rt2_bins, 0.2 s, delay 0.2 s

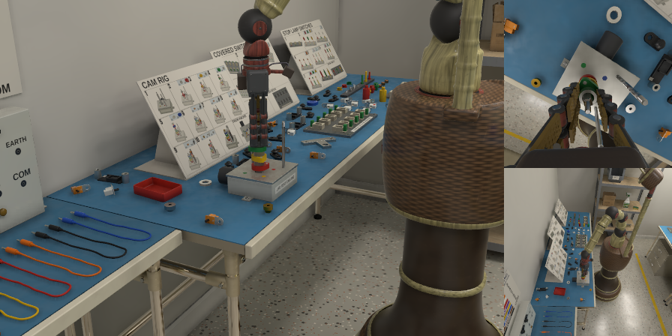R 440 376 150, -1 0 -100, 51 -86 0, 26. Base. Camera -186 1684 615, 41 -84 -35, -90 -44 -2

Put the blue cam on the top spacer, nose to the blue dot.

0 128 128 128 128 128 128 183 128 128 128
